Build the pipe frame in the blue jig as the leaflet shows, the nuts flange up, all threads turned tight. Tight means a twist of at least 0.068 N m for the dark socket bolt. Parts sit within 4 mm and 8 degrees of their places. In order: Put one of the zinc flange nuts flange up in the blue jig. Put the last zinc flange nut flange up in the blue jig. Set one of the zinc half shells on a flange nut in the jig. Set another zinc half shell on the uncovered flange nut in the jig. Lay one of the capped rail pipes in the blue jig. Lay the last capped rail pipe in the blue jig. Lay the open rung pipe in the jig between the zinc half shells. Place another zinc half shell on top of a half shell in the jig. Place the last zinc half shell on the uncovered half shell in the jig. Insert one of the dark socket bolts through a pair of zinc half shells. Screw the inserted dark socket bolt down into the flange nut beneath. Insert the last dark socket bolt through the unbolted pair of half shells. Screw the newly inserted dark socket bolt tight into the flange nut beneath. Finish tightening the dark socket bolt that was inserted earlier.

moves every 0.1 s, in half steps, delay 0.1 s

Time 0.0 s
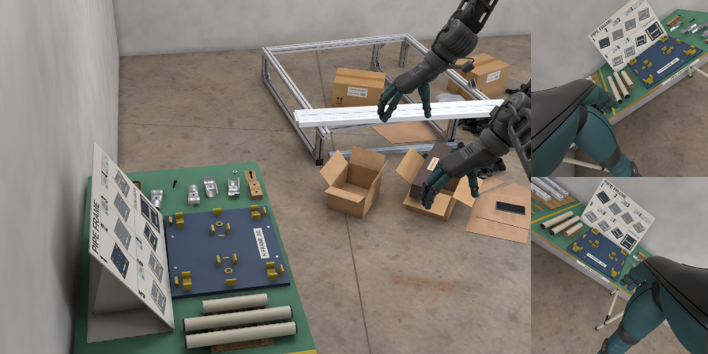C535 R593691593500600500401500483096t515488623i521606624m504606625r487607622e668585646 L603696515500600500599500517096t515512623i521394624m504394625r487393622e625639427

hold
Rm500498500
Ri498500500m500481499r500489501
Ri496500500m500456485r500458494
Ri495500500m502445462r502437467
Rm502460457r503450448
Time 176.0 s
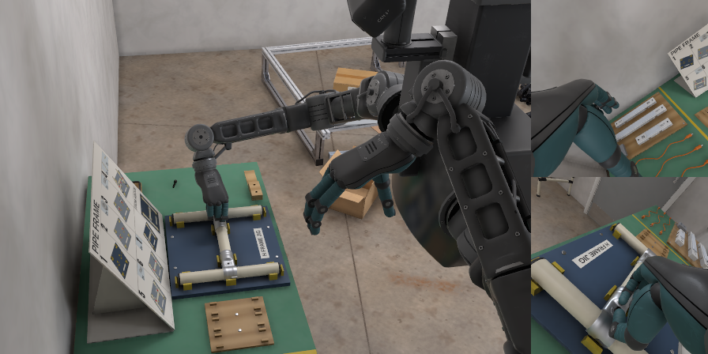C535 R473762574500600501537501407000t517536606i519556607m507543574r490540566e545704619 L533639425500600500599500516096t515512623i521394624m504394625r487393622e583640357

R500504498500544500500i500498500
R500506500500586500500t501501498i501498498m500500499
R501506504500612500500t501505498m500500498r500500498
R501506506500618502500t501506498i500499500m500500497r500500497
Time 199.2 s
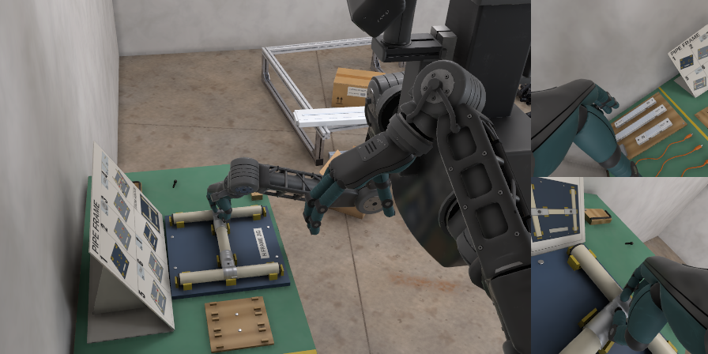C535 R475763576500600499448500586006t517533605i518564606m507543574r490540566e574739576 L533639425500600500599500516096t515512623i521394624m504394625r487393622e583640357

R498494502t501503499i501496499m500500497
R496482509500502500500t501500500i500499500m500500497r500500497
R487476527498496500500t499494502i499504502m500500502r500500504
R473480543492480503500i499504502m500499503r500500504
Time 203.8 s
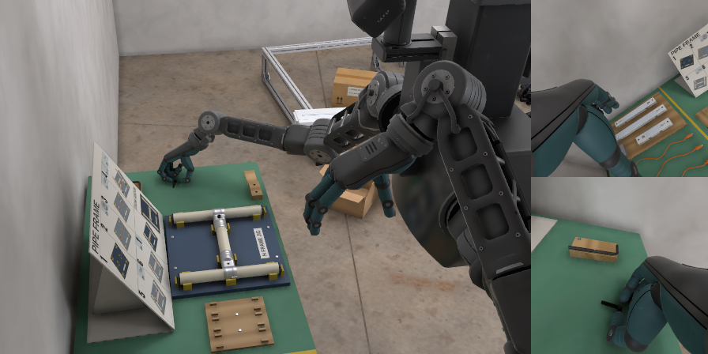C535 R438773627495594466401500515008t518530606i518563607m507543574r490540566e545719604 L533639425500600500599500516096t515512623i521394624m504394625r487393622e583640357

hold
Rt500505500i501496500
hold
Ri500495500
Rt500502500i500496500
Ri500496500
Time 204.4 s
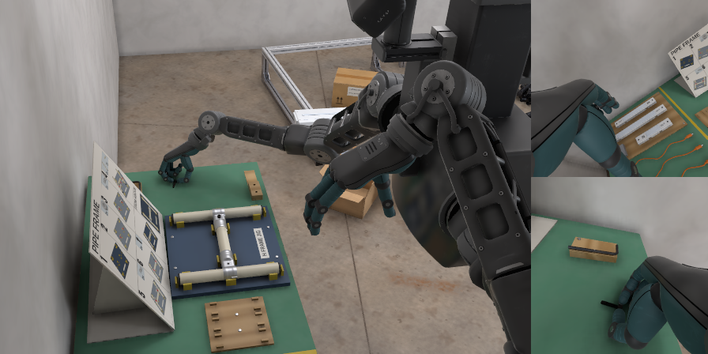C535 R438773627495594466401500515000t518535606i518558608m507543574r490540566e545719604 L533639425500600500599500516096t515512623i521394624m504394625r487393622e583640357

Rt500502500i501495500
Rt500498500i500499500
Rt500500499i500499499m500501498r500500498
Rm500500497r500500497
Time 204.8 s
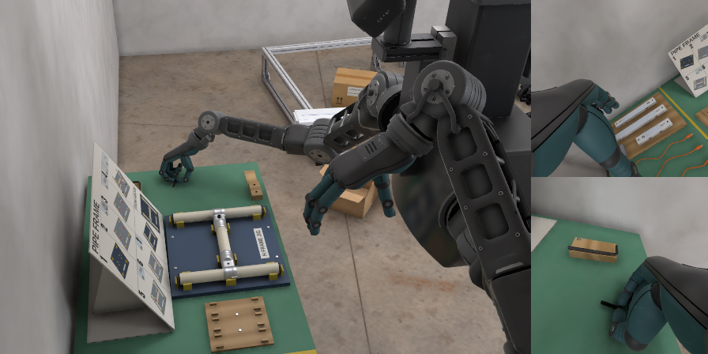C535 R438773627495594466401500515000t518534607i519556608m507543573r490540565e545719604 L533639425500600500599500516096t515512623i521394624m504394625r487393622e583640357

Rt500503499i500497499
Rm500500497r500500497
Rr500501498
Rr500501498
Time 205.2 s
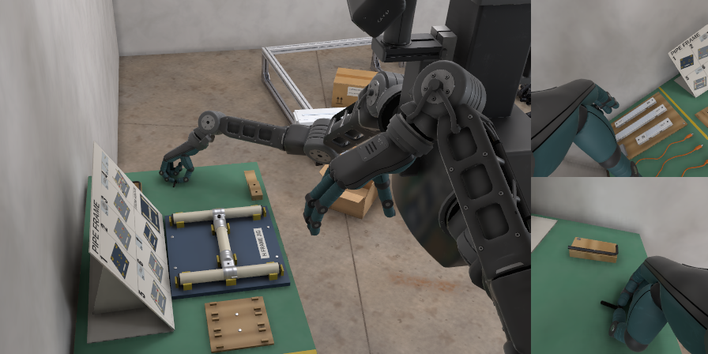C535 R438773627495594466401500515000t518535606i519555607m507544569r490541561e545719604 L533639425500600500599500516096t515512623i521394624m504394625r487393622e583640357

hold
Rm500500499
R500500500
R500490500
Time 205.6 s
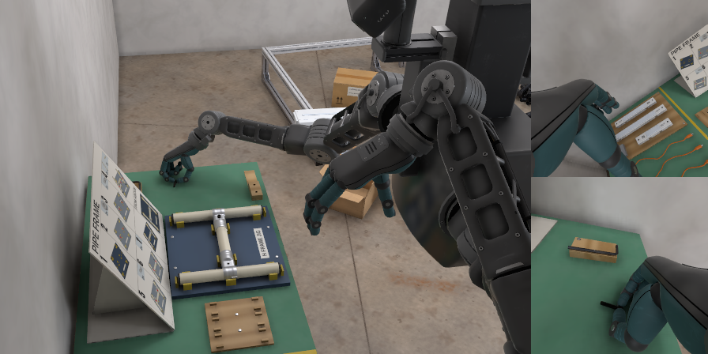C535 R438773627495594466401500515000t518535606i519555608m507544568r490541561e545719604 L533639425500600500599500516096t515512623i521394624m504394625r487393622e583640357

R500474500
R500448500
R500426500
R504416489
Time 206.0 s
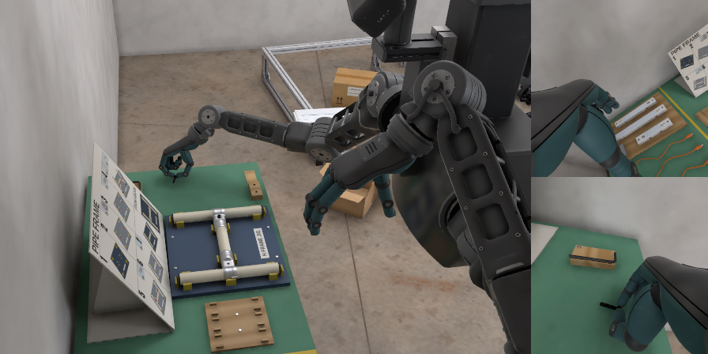C535 R438764627495594466401500515000t518535606i519555608m507544568r490541561e547718606 L533639425500600500599500516096t515512623i521394624m504394625r487393622e583640357

R511418472
R523440447515494503500
R532466427534484510500
R540490407545476514500
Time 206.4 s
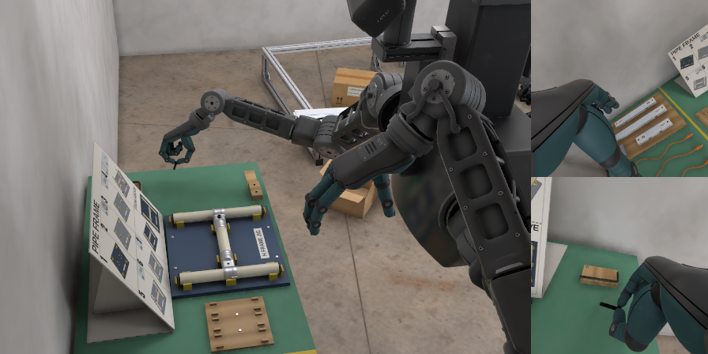C535 R442751618493597477401495510000t518535606i519555608m507544568r490541561e555720608 L533639425500600500599500516096t515512623i521394624m504394625r487393622e583640357

R546498394547474514500
R547498388547476512500
R549500386545478512500
R549500388545476512500
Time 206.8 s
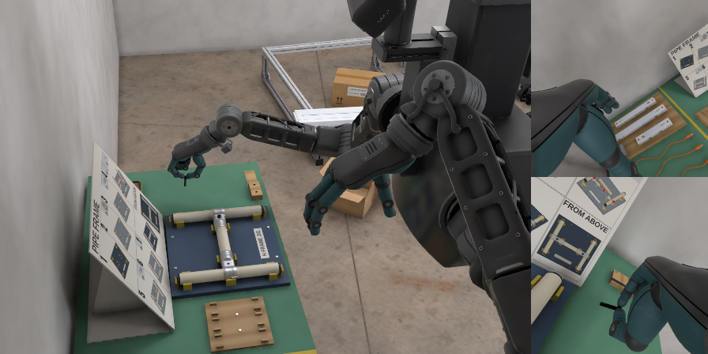C535 R451751598486599508401486491000t518535606i519555608m507544568r490541561e569724606 L533639425500600500599500516096t515512623i521394624m504394625r487393622e583640357

R551502389545476512500
R550502392545476512500
R549504390545478514500
R549504390545478514500
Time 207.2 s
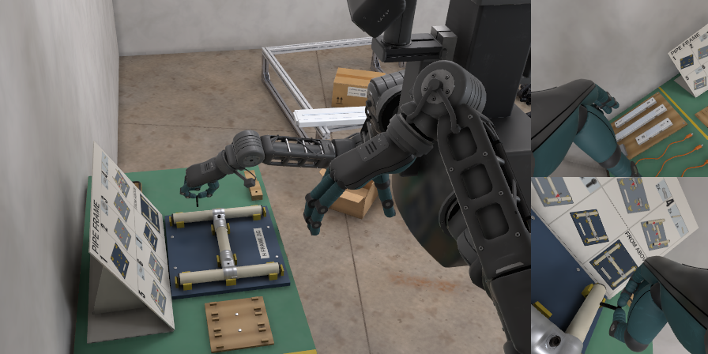C535 R460751577474590535406484470000t518535606i519555608m507544568r490541561e578728602 L533639425500600500599500516096t515512623i521394624m504394625r487393622e583640357

R552504391545478512500
R550502394547478512500
R550504396547478514500
R550504394545476514500
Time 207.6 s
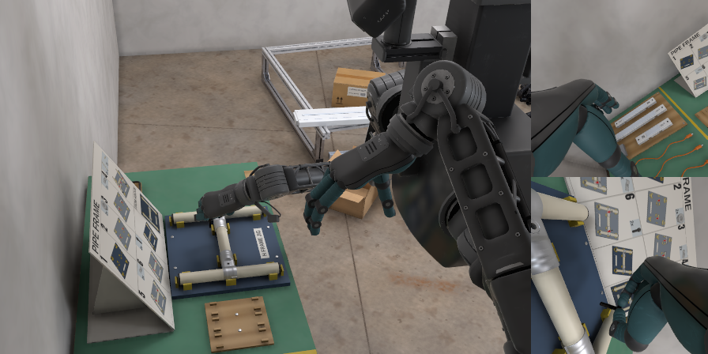C535 R470751556459572557413488452000t518535606i519555608m507544568r490541561e582732594 L533639425500600500599500516096t515512623i521394624m504394625r487393622e583640357

R550506396545478512500
R541504413543480513500
R530504438541480511500
R521504458530484509500
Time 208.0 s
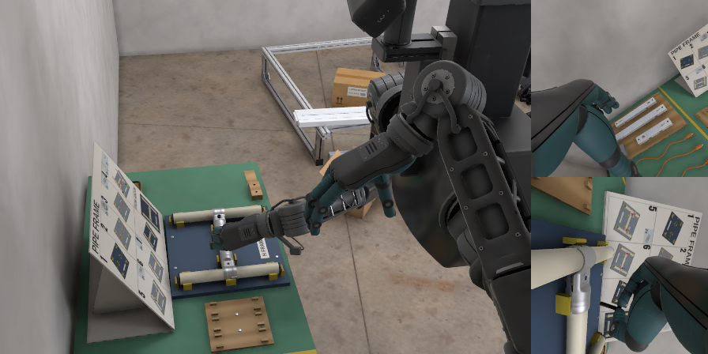C535 R478751538445549568422498437000t518535606i519555608m507544568r490541561e583735588 L533639425500600500599500516096t515512623i521394624m504394625r487393622e583640357

R517506469517492505500
R513508471
R510512476
R505510485
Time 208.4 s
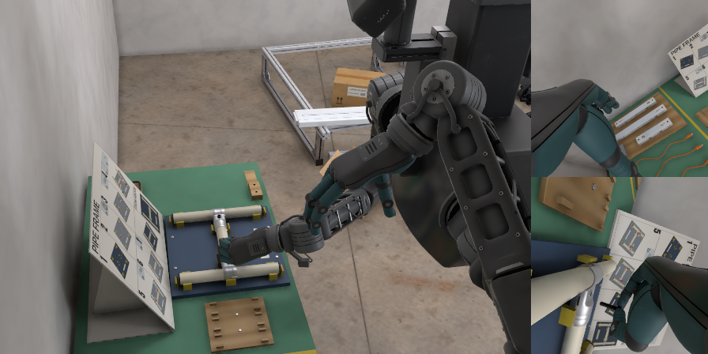C535 R481753532441542569424502435000t518535606i519555608m507544568r490541561e584736585 L533639425500600500599500516096t515512623i521394624m504394625r487393622e583640357

hold
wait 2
R500502500
R500506500498500500500
R500510500498502500500
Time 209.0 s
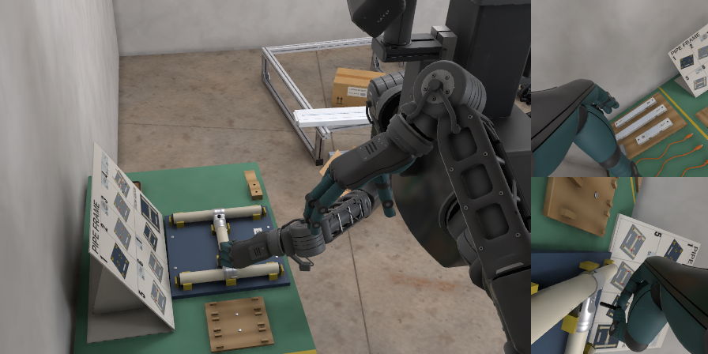C535 R481754532441542569424502435000t518535606i519555608m507544568r490541561e584736584 L533639425500600500599500516096t515512623i521394624m504394625r487393622e583640357

R498512500498502500500
R498512500498502500500
R498510500
R500510500
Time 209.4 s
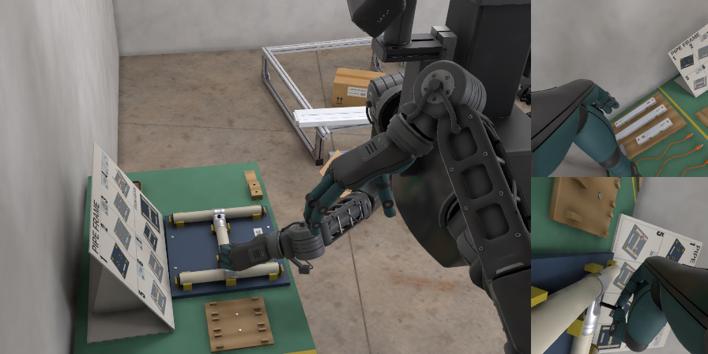C535 R481756532442543569423500436000t518535606i519555608m507544568r490541561e584736584 L533639425500600500599500516096t515512623i521394624m504394625r487393622e583640357

R500510500
hold
hold
hold
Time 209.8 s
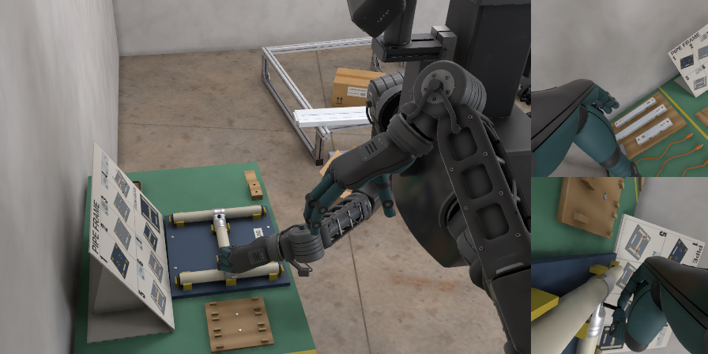C535 R481757532442543569423500436000t518535606i519555608m507544568r490541561e584736584 L533639425500600500599500516096t515512623i521394624m504394625r487393622e583640357

R500500500
R500504500
R500508500
R500512498500502502500
R502512498
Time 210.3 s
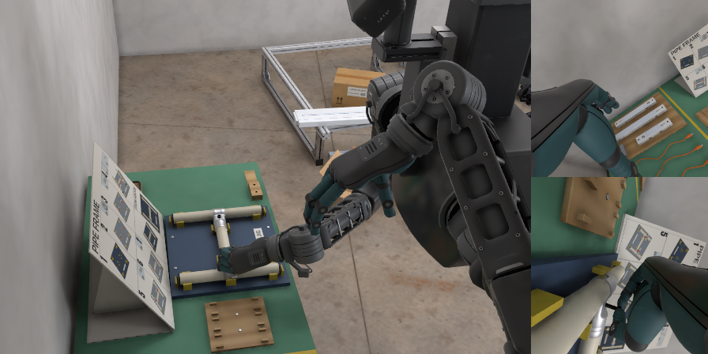C535 R481759532442543570423500436000t518535606i519555608m507544568r490541561e585736583 L533639425500600500599500516096t515512623i521394624m504394625r487393622e583640357

R502512498
R500510500
hold
hold
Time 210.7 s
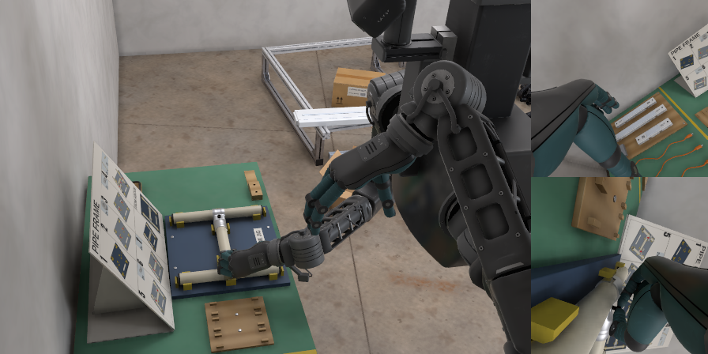C535 R481761532442542570423500436000t518535606i519555608m507544568r490541561e585736583 L533639425500600500599500516096t515512623i521394624m504394625r487393622e583640357

Rt501502499
Rt500501500i500499500
Rt500499500i500501500
Rt500497500i500503500
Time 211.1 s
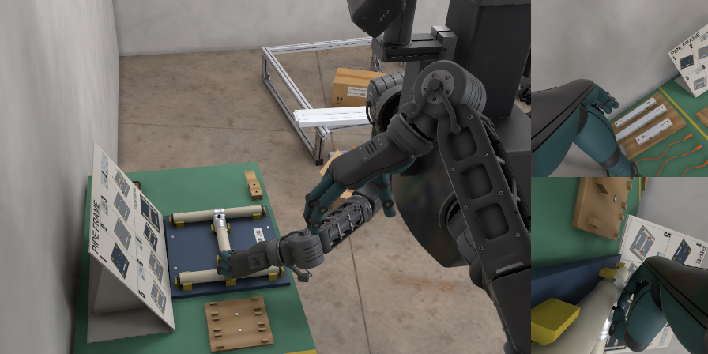C535 R481761532442543570423500436000t518535606i519555608m507544568r490541561e585736583 L533639425500600500599500516096t515512623i521394624m504394625r487393622e583640357

Rt500495502i500505500
Rt500495500i499508500m500500502r500500502
Rm500500504r500499503
Rm500500505r500499504
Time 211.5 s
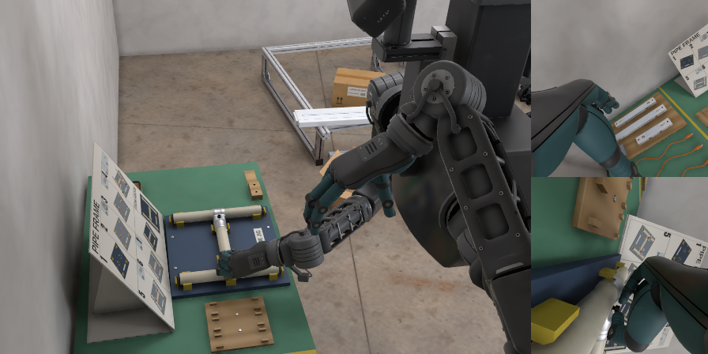C535 R481761532442543570423500436009t518530606i518563608m507543571r490541563e585736583 L533639425500600500599500516096t515512623i521394624m504394625r487393622e583640357

Rr500499503
Rm499500502r500500502
hold
Rr500500501
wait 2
R502494498t500501500
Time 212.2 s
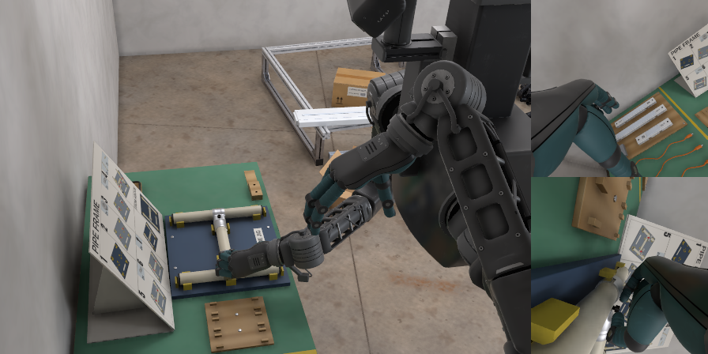C535 R481761532442542570423500436009t518530606i518564608m506543574r490540566e585736583 L533639425500600500599500516096t515512623i521394624m504394625r487393622e583640357

R502488498499496496500
R502486500497484482500
R503490504495470470500e480480556
R501494506493460461500e463470576
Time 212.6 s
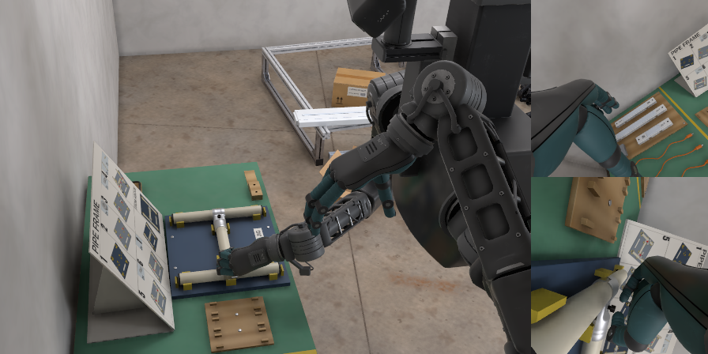C535 R481759531440550563430506429008t518530606i518564608m506543574r490540566e583735588 L533639425500600500599500516096t515512623i521394624m504394625r487393622e583640357

R499494506490456455500
R500494502490454453500
R500494502489454451500
R501496504491454451500
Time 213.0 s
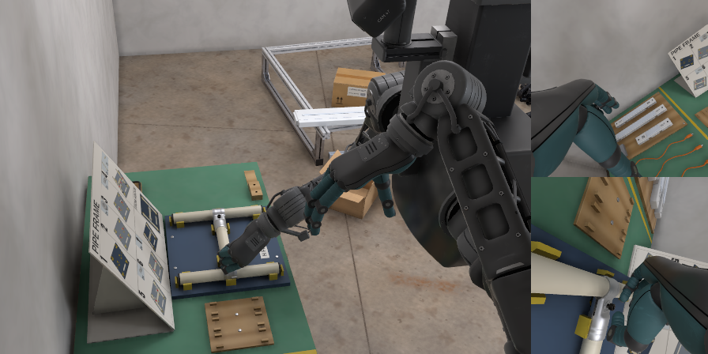C535 R481759531443572540460518410008t518530606i518564608m506543574r490540566e571726604 L533639425500600500599500516096t515512623i521394624m504394625r487393622e583640357

R497496505491454451500
R496498503491454451500
R496498503489456451500
R496500503489456451500e435478499
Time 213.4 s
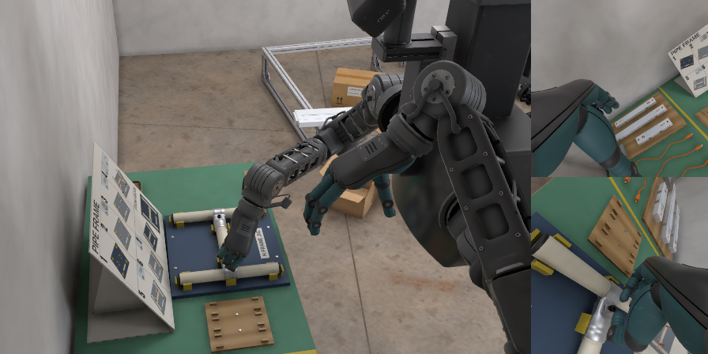C535 R482758530460590519498520402008t518530606i518564608m506543574r490540566e555715613 L533639425500600500599500516096t515512623i521394624m504394625r487393622e583640357

R494500503491456451500
R494500499491454451500
R494500499490456455500
R496500499491466463500
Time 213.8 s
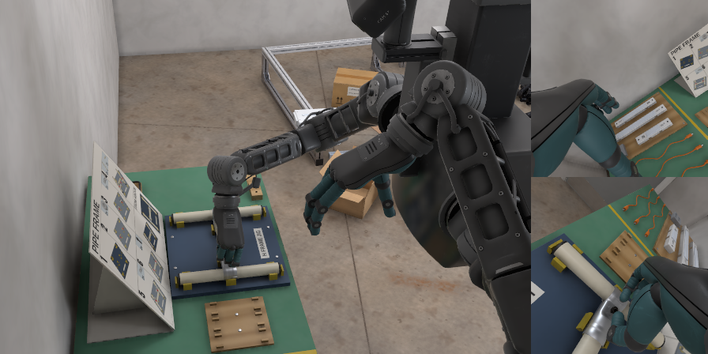C535 R482758530491600503537506407008t518530606i518564608m506543574r490540566e542715608 L533639425500600500599500516096t515512623i521394624m504394625r487393622e583640357

R498504498495476474500
R501512496498488486500
R504520497499496494500
R504516499
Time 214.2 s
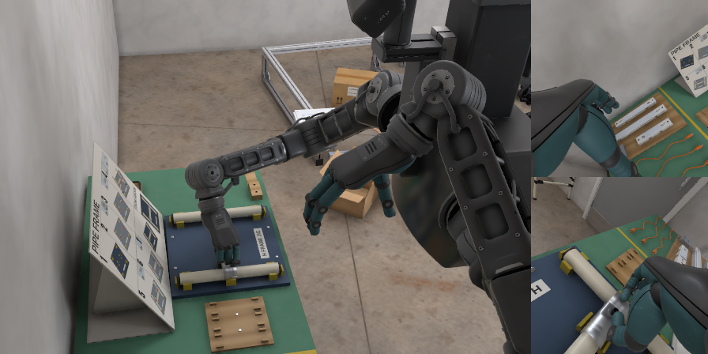C535 R482760529500600500544500410008t518530606i518564608m506543574r490540566e538716603 L533639425500600500599500516096t515512623i521394624m504394625r487393622e583640357

R500508500
hold
hold
hold
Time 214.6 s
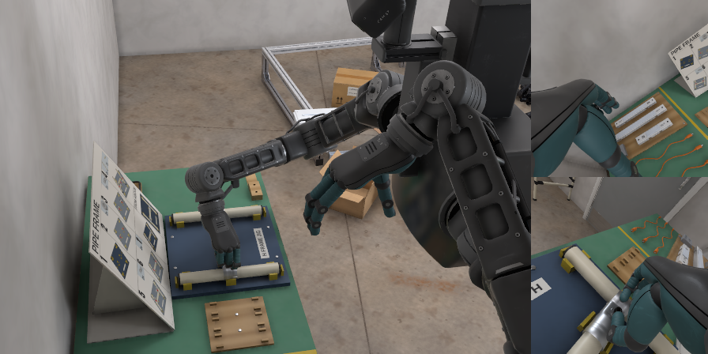C535 R482761529500600501544501410008t518530606i518564608m506543574r490540566e538716603 L533639425500600500599500516096t515512623i521394624m504394625r487393622e583640357

hold
R500502500t500504500i501495500
R500506500
Rt500504500i500495500
Ri500495500
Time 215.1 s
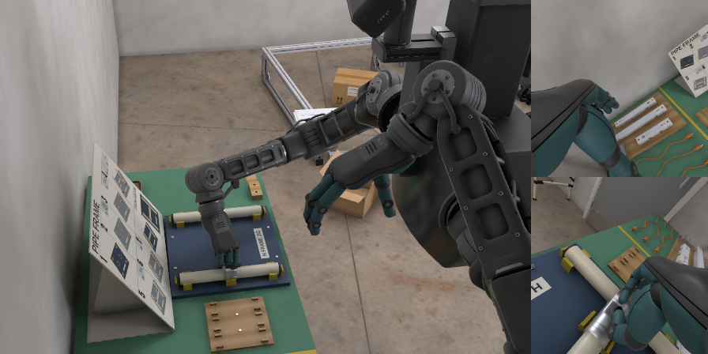C535 R482762529500600501544501410002t518534606i518559608m506543574r490540566e538716603 L533639425500600500599500516096t515512623i521394624m504394625r487393622e583640357

Ri500495500
R500500500500508500500t500497500i501495500
R500500500500544500500i501495500
R498502502500586500500t500502499i500498499
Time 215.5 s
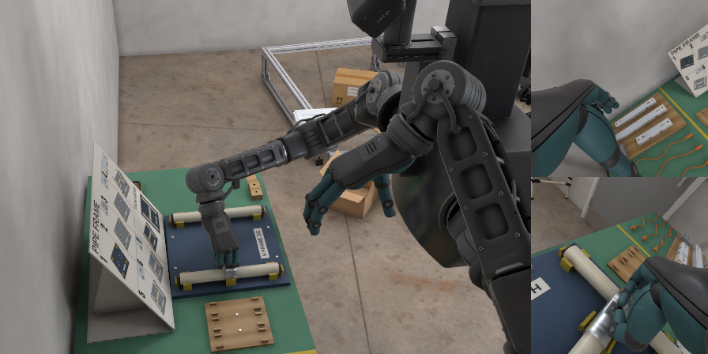C535 R482762529500600501534501406001t518533606i519554609m506543574r490540566e540716605 L533639425500600500599500516096t515512623i521394624m504394625r487393622e583640357

R499502504500610500500t501507497i501495496m500500498r500500497e584506540
R499502504500616502500t501511495i502492494m500500497
R498500500498616502500t501510495i502490493r500500497e585522511
R500500502498616502500t501511495i501489493m500500497r500500497
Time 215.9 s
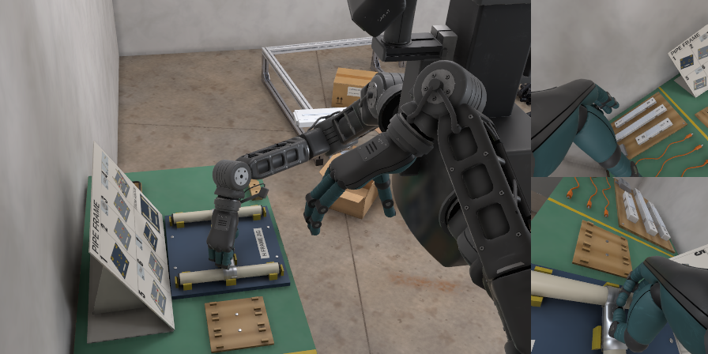C535 R481762530501600501458502409000t518535606i522554608m506543571r490540563e556718610 L533639425500600500599500516096t515512623i521394624m504394625r487393622e583640357

R500500502498616502500m500500497r500500497e585560450
R500500502500616502500m501500497r500500497
R500500502500618500500m500500497r500501497
R500500502500618500500
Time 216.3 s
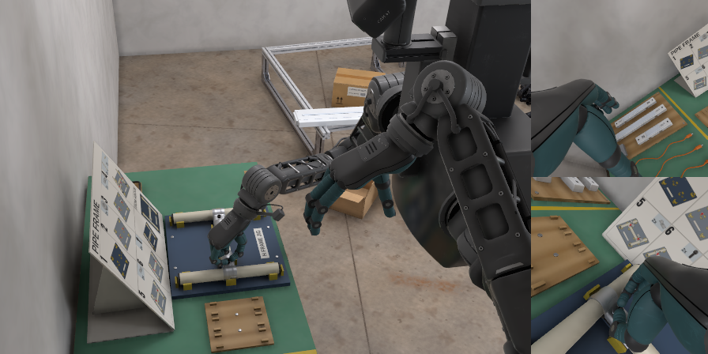C535 R482762530501600500405501468000t517535606i519555609m507543567r490541559e572731596 L533639425500600500599500516096t515512623i521394624m504394625r487393622e583640357

R500500502500618502500m500500497r500501498
R502500502502616502500e515540367
R504502501502616500500m500501498r500501498e471522404
R502502502502616500500e447512418
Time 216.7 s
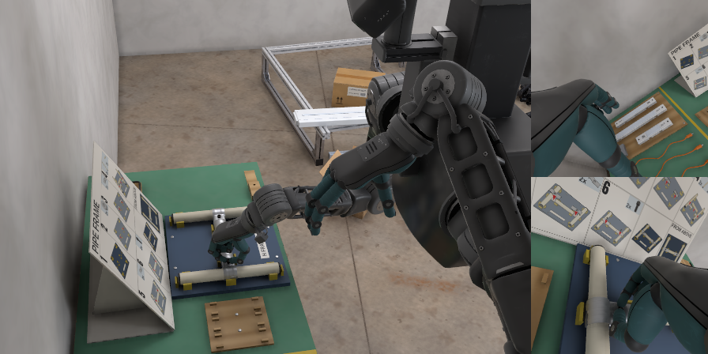C535 R482763531501600499417501556000t517535606i519555608m506544564r490542557e575740572 L533639425500600500599500516096t515512623i521394624m504394625r487393622e583640357

R502500502502614500500
R504500499500606500500m500501499r500501499
R504500497500574500500t501510495i502489493
Rt501509495i502490494
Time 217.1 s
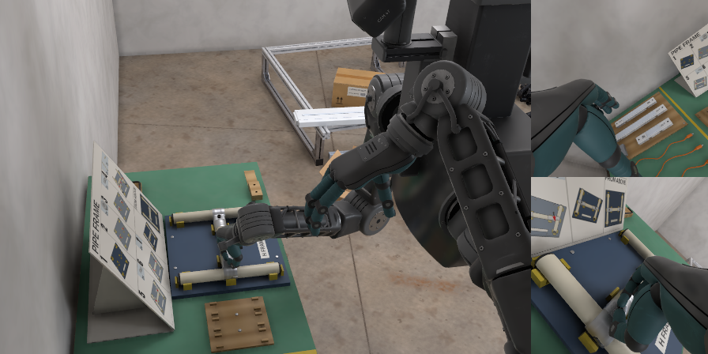C535 R483763531500600499465501594000t518535607i521554608m506545563r490543555e568741553 L533639425500600500599500516096t515512623i521394624m504394625r487393622e583640357

hold
Rt501507497i499493496m500500499
R500502498500500500500t501506497i499494496
Ri499494496
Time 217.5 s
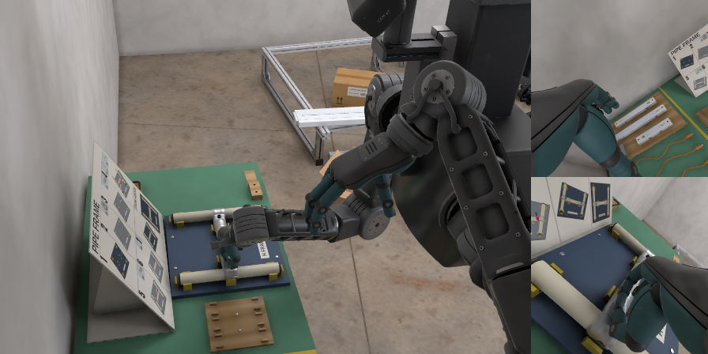C535 R483763531500600499466501594000t517535607i520554608m506545562r490543555e567740552 L533639425500600500599500516096t515512623i521394624m504394625r487393622e583640357

hold
Rt501507497
hold
R502498500t501503498i501497498
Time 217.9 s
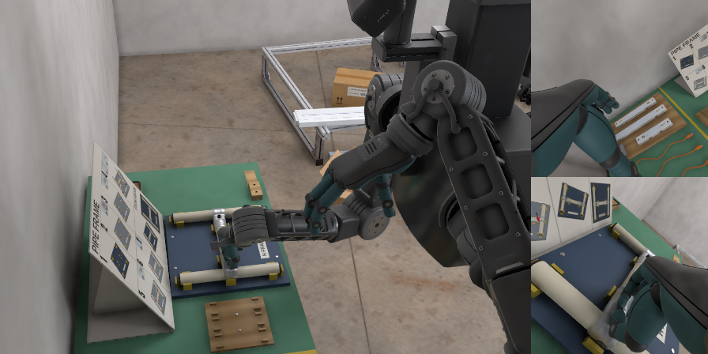C535 R483763531500600499465501594000t518534607i519554608m506545562r490543555e567740552 L533639425500600500599500516096t515512623i521394624m504394625r487393622e583640357

R502496500500498500500t500499500i500501500
R500496500500468500500t500497501i500503500
R496498503500424498500t500495501i500504500
R499500504502394498500t500499500i499506500m500499502r500499502
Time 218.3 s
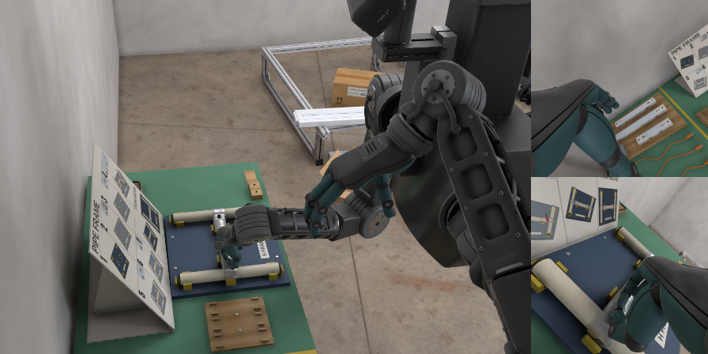C535 R483762531501600499445501583004t518532607i519557608m506545562r490543555e569741559 L533639425500600500599500516096t515512623i521394624m504394625r487393622e583640357

R498500502502384500500m500499506r500499505
R498500498500384500500m500500507r500497506
R497500496498384500500m500500506r500498507e501460640
R498500498498384498500m500500506r500499505
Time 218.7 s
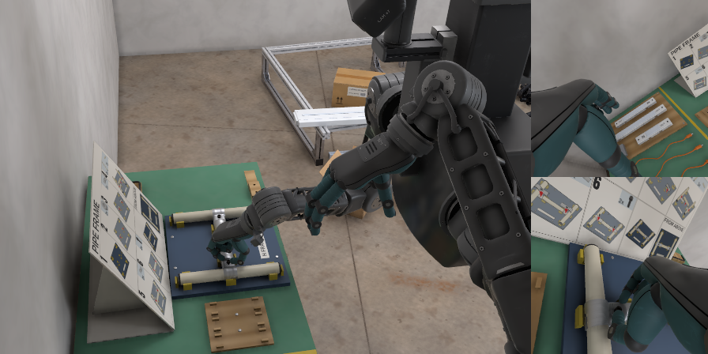C535 R482762531501600501402501518006t518532607i518562608m506544569r490540562e573736585 L533639425500600500599500516096t515512623i521394624m504394625r487393622e583640357

R498498500498384498500m500499504r500500504
R498498498498384500500t500501500m500500503
R497498496498384500500
R498500498498384498500m500500501
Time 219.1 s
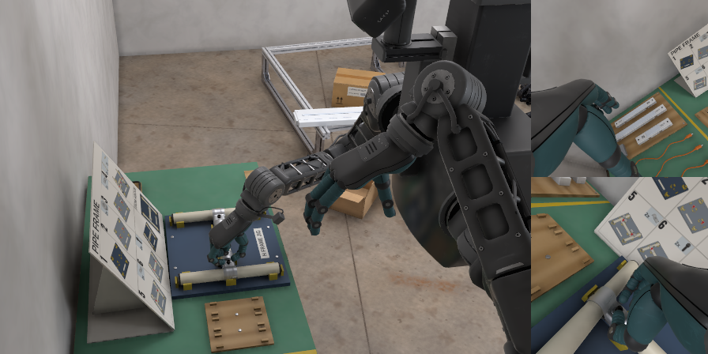C535 R482762530501600502419501441005t518533607i518562608m506544573r490540566e564722609 L533639425500600500599500516096t515512623i521394624m504394625r487393622e583640357

R496498501498388498500e423436546
R496498499498388498500
R499498496500386498500
R499498496500384498500
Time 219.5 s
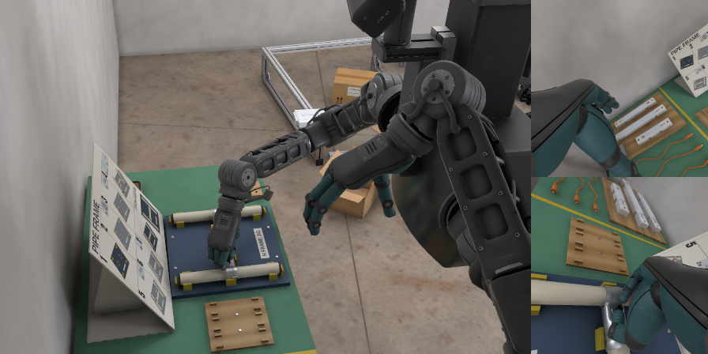C535 R482762530500600502485502401004t518533607i518562608m506543574r490540566e548712614 L533639425500600500599500516096t515512623i521394624m504394625r487393622e583640357

R499498496500384498500
R501498496498412498500
R502498498498456498500
hold
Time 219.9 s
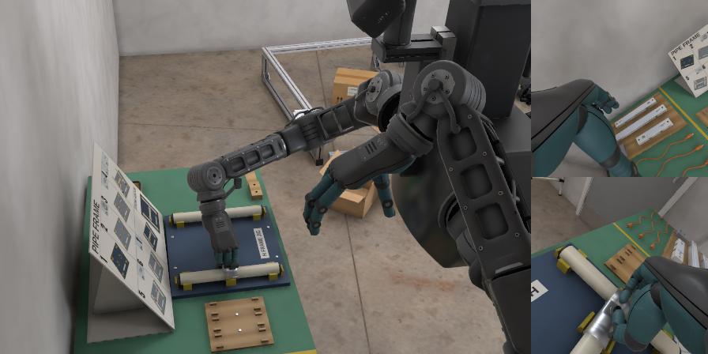C535 R482761529499600500543500410004t518533607i518562608m506543574r490540566e536712606 L533639425500600500599500516096t515512623i521394624m504394625r487393622e583640357

R500500502502498500500
hold
hold
hold
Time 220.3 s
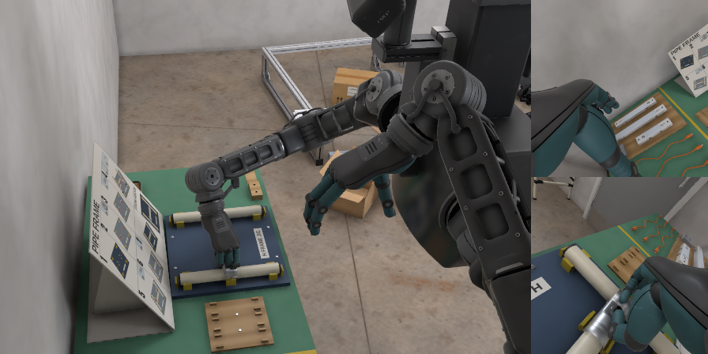C535 R482761529500600501544501410004t518533607i518562608m506543574r490540566e536712606 L533639425500600500599500516096t515512623i521394624m504394625r487393622e583640357

Ri500498500
R500502500t500504500i501494500
R500506500
Ri501494500
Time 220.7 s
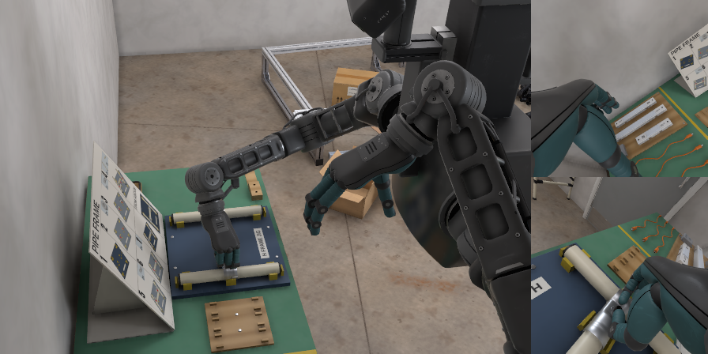C535 R482762529500600501544501410000t518536607i519557609m506543574r490540566e536712606 L533639425500600500599500516096t515512623i521394624m504394625r487393622e583640357

R502502500500508500500t500497500i500499499
R500502500500546500500t500501498i500496497m500500499r500500499
R500504502500588500500m500500498r500500498e564502539
R501504506500608500500t500504498m500500497r500500497
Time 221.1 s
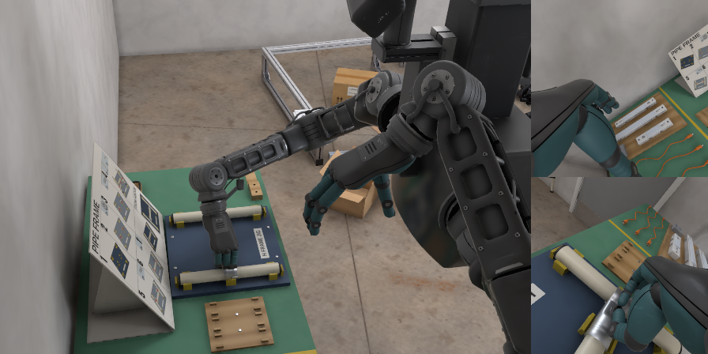C535 R481762529500600502516502401000t518535605i519555607m506543573r490540565e542712610 L533639425500600500599500516096t515512623i521394624m504394625r487393622e583640357

R501502504498610502500m500500497e577504535
R500502500498612502500r500501498e587532507
R502502502498614502500t501503499i501496499m500500498r500501498e591556478
R502502502498616500500t501504499
